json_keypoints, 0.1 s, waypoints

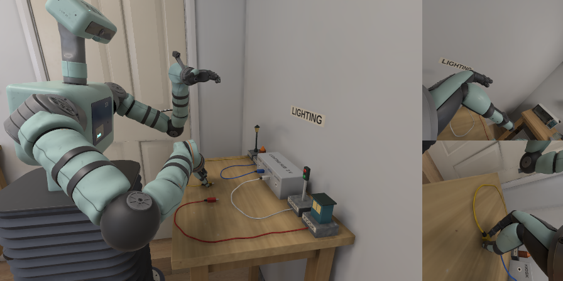R 438 -50 863, 45 4 -89, 0 100 5, 4, tips 12 26 104, 14 47 105, 6 37 60. L 431 -40 1225, -19 -97 -14, -98 19 0, 81, tips 13 10 103, 18 -89 104, 3 -89 105. Base. Camera 365 -728 1248, 13 94 -31, 99 -14 -2
{"right": {"points": [383.9, -55.3, 970.1, 438.2, -61.7, 862.6, 438.3, -38.2, 863.8], "thumb": [12.4, 26.0, 104.4], "index": [13.8, 47.3, 105.4], "middle": [5.6, 36.9, 59.7]}, "left": {"points": [453.6, 77.0, 1241.7, 381.9, -30.2, 1225.1, 480.7, -49.2, 1225.2], "thumb": [12.7, 10.3, 103.3], "index": [17.8, -89.0, 104.3], "middle": [3.4, -89.5, 105.3]}, "base": [0.0, 0.0, 0.000]}

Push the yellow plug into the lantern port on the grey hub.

{"right": {"points": [385.9, -56.9, 981.3, 440.1, -61.5, 873.9, 440.2, -41.6, 875.0], "thumb": [13.3, 31.4, 103.0], "index": [14.5, 42.6, 104.0], "middle": [5.6, 36.9, 57.6]}, "left": {"points": [453.3, 77.1, 1241.8, 381.6, -30.2, 1225.2, 480.4, -49.1, 1225.4]}, "base": [0.0, 0.1, 0.000]}
